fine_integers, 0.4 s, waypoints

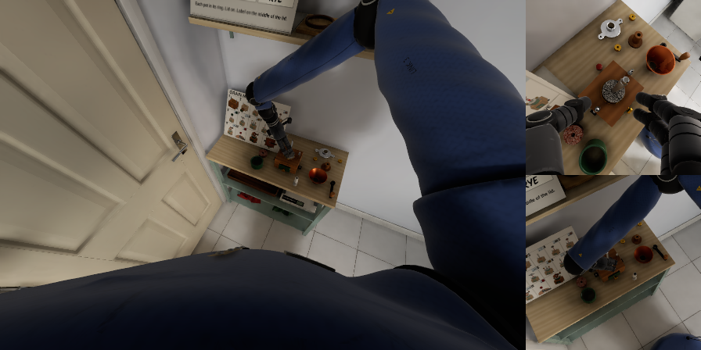R 782 -29 179, 7 -40 -91, -93 -37 9, 72, tips 0 -49 177, 15 46 178, -15 46 178. Base. Camera 127 5 930, 51 7 -86, 13 -99 0
78227,-2906,17944,23401,-15595,4084,7246,0,-4874,17669,1517,4640,17763,-1517,4605,17790,0,0,0

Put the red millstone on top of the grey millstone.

78977,5990,17026,27657,-8870,5396,7247,0,-4849,17673,1517,4694,17765,-1517,4661,17833,-1,-12,-4
